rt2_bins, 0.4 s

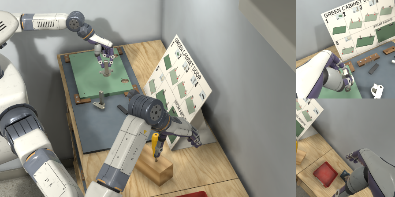R 435 -448 346, 0 0 -100, 100 0 0, 96, tips 15 -12 123, 21 106 124, 4 106 125, -13 107 122, -28 104 102. L 566 271 176, -10 -33 -94, -96 29 1, 5, tips 15 -32 124, 16 -60 125, 6 -45 63, -10 -42 56, -22 -42 51. Base. Camera -156 -1297 1328, 40 68 -61, 86 -51 0

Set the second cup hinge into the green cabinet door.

0 128 128 128 128 128 128 0 128 128 128 128 128 128 128 128 128 128 128 128 128 128 128 171 191 120 128 129 229 255 128 128 128 128 128 128 128 128 128 128 128 128 128 128 128 128 128 128
